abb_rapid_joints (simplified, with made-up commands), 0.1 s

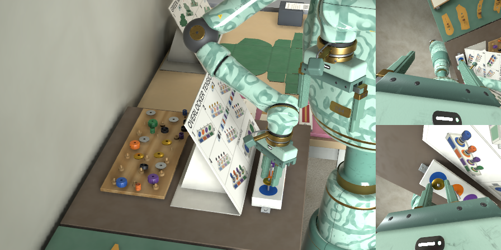R joints 57 30 -122 115 59 -84 138, 214 -140 72, 7 -7 -100, -11 -99 6, 30. L joints 115 35 -103 111 -103 102 -139, 389 134 466, 0 0 -100, 0 -100 0, 110. Torso joints 546. Base. Camera 1264 729 1080, -56 -64 -53, -75 66 -1
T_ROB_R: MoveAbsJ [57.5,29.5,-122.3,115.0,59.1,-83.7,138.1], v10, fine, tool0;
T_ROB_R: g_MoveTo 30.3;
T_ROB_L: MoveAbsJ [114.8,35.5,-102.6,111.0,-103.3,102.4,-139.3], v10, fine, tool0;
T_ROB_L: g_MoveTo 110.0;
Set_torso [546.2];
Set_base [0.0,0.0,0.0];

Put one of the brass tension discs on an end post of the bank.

T_ROB_R: MoveAbsJ [56.9,29.3,-122.3,113.9,58.4,-83.0,137.6], v50, fine, tool0;
T_ROB_R: g_MoveTo 21.8;
Set_base [0.1,-0.2,0.0];
